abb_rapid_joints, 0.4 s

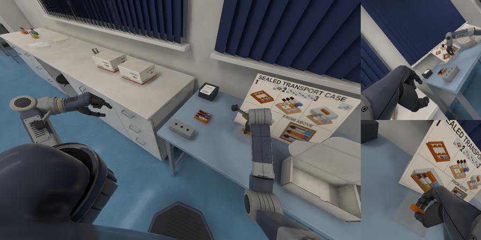R joints -2 37 -12 83 -16 -89 36, 599 -179 63, 1 -1 -100, 89 -45 1, 8, tips 15 34 124, 23 57 126, 6 57 125, -10 40 61, -21 40 55. L joints 87 51 -25 69 105 -111 -68, 363 491 207, 44 -45 -78, -54 56 -62, 23, tips 15 -20 124, 15 -73 125, 6 -43 74, -10 -41 66, -21 -39 60. Torso joints 587. Base. Head 20 48. Camera 106 28 596, 62 23 -75, 35 -94 0
T_ROB_R: MoveAbsJ [-1.8,37.0,-11.5,83.1,-16.0,-89.5,35.5], vmax, fine, tool0;
T_ROB_R: g_MoveTo 8.1;
T_ROB_R: Set_thumb [15.3,34.1,123.8];
T_ROB_R: Set_index [23.0,57.4,125.5];
T_ROB_R: Set_middle [5.5,57.1,124.8];
T_ROB_R: Set_ring [-9.9,40.1,60.6];
T_ROB_R: Set_little [-20.7,39.8,54.9];
T_ROB_L: MoveAbsJ [86.9,50.6,-25.3,69.4,104.9,-110.5,-68.0], vmax, fine, tool0;
T_ROB_L: g_MoveTo 23.0;
T_ROB_L: Set_thumb [15.1,-20.4,124.4];
T_ROB_L: Set_index [15.1,-73.3,125.4];
T_ROB_L: Set_middle [6.2,-43.4,74.0];
T_ROB_L: Set_ring [-9.7,-40.6,66.4];
T_ROB_L: Set_little [-21.2,-39.1,59.8];
Set_torso [586.8];
Set_base [0.0,0.0,0.0];
Set_head [20.2,48.5];

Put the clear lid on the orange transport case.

T_ROB_R: MoveAbsJ [-9.8,46.4,-14.3,71.9,-14.7,-89.7,41.0], vmax, fine, tool0;
T_ROB_R: g_MoveTo 0.0;
T_ROB_R: Set_thumb [18.1,60.2,112.4];
T_ROB_R: Set_index [20.5,42.2,119.4];
T_ROB_R: Set_middle [5.2,45.0,118.6];
T_ROB_R: Set_ring [-9.9,40.5,58.0];
T_ROB_R: Set_little [-20.9,39.9,52.6];
T_ROB_L: MoveAbsJ [86.9,50.5,-25.3,69.5,104.9,-110.5,-68.0], vmax, fine, tool0;
T_ROB_L: g_MoveTo 23.2;
T_ROB_L: Set_thumb [15.2,-20.1,124.4];
T_ROB_L: Set_index [14.6,-73.3,125.3];
T_ROB_L: Set_middle [6.2,-44.1,74.1];
T_ROB_L: Set_ring [-9.7,-40.6,66.5];
T_ROB_L: Set_little [-20.6,-39.1,59.4];
Set_base [-0.1,0.0,0.0];
